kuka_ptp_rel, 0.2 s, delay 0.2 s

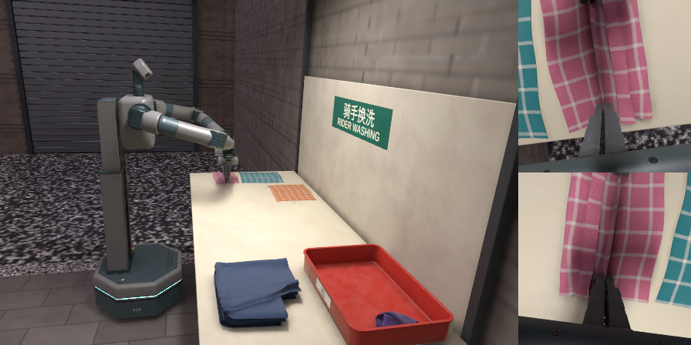R joints 77 15 -101 89 -101 69 -14, 585 23 15, -1 12 -99, 100 0 -1, 3. L joints 77 43 -101 100 -100 66 -31, 585 216 15, 0 -13 -99, -100 0 0, 3. Torso joints 752. Base. Camera 304 -2272 775, 20 94 -29, 98 -20 4

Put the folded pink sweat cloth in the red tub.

R: PTP_REL {A1 2.14, A2 0.71, A3 1.18, A4 2.74, A5 1.54, A6 1.90, A7 1.47}
R: GRIP(4.4)
L: PTP_REL {A1 2.30, A2 0.95, A3 0.97, A4 2.72, A5 1.32, A6 2.61, A7 1.36}
L: GRIP(1.9)
